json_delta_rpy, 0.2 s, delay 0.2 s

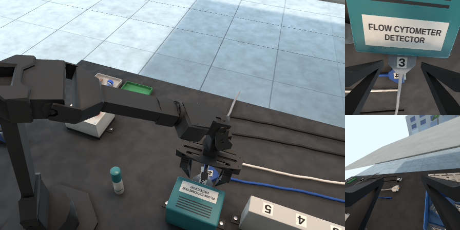R 262 -514 193, 92 37 -13, 34 -91 -24, 66. L 268 150 69, 0 1 -100, 3 100 1, 66. Camera -96 142 643, 68 18 -71, 29 -95 4

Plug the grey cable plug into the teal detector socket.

{"left": {"position": {"x": 13.4, "y": -0.5, "z": 26.3}, "rotation": {"roll": 0.0, "pitch": 0.0, "yaw": 0.5}}}
